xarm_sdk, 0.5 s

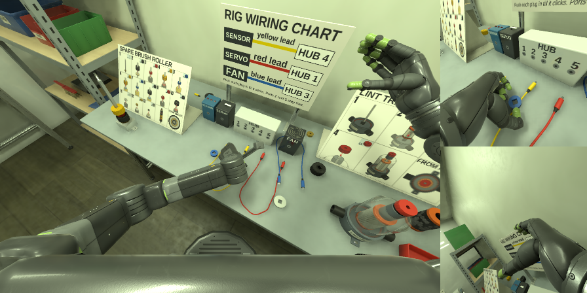R 411 -300 438, 46 89 0, 82 -42 39, 96, tips 15 -12 123, 21 106 124, 4 106 125, -13 107 122, -28 104 102. L 439 -81 19, 24 -41 -88, -86 -51 0, 29, tips 16 -17 107, 16 -77 107, 6 -43 74, -10 -40 66, -22 -39 59. Base. Head 0 54. Camera 64 -3 621, 58 0 -81, 0 -100 0
right.set_servo_cartesian([410.6, -299.5, 437.7, 90.1, -66.9, 152.6])
right.set_gripper_position(850)
right.move_thumb(15.0, -12.0, 123.1)
right.move_index(21.1, 105.6, 124.2)
right.move_middle(4.0, 106.2, 125.3)
right.move_ring(-12.5, 106.7, 121.6)
right.move_little(-28.1, 104.4, 102.2)
left.set_servo_cartesian([438.7, -81.2, 18.6, 179.8, -28.6, -59.2])
left.set_gripper_position(253)
left.move_thumb(15.9, -16.6, 106.7)
left.move_index(16.3, -77.0, 107.3)
left.move_middle(6.4, -43.4, 73.9)
left.move_ring(-9.9, -40.5, 65.8)
left.move_little(-21.7, -39.3, 59.3)
base.move(0.0, 0.0, 0.0)
head.move(0.0, 54.4)

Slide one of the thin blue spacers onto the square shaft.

right.set_servo_cartesian([410.6, -299.2, 437.5, 90.4, -66.9, 152.4])
left.set_servo_cartesian([438.5, -84.6, 15.6, 179.8, -28.5, -59.7])
left.move_thumb(16.5, -16.3, 107.2)
left.move_index(16.2, -76.7, 107.8)
left.move_middle(6.4, -43.3, 73.9)
left.move_ring(-9.9, -40.6, 65.9)
left.move_little(-21.5, -39.3, 59.3)
head.move(-0.1, 54.3)
